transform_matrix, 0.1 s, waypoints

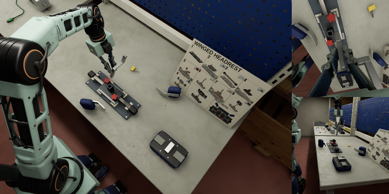R 478 219 1091, 0 -20 -98, 100 1 -1, 13. Base. Camera 210 -247 1830, 33 30 -90, 68 -73 0
matrix: -0.008 1.000 -0.004 0.478 0.980 0.007 -0.201 0.219 -0.201 -0.006 -0.980 1.091; gripper: 0.013
base: 0.000 0.000 0.000

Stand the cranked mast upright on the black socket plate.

matrix: -0.001 1.000 0.004 0.450 0.885 0.003 -0.465 0.247 -0.465 0.004 -0.885 1.076; gripper: 0.000
base: -0.001 -0.001 0.001
